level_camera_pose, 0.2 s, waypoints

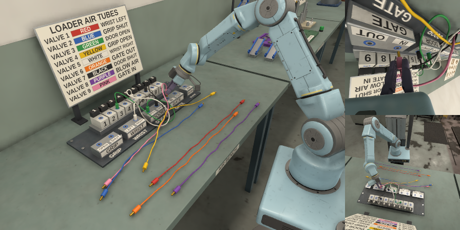R -34 536 960, -61 79 -8, 13 0 -99, 12. Base. Camera 1472, -2 57 82, 100 3 0
R491634490439579492513500401012 B500500500

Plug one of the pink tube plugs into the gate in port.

R492635490438578492513499401000
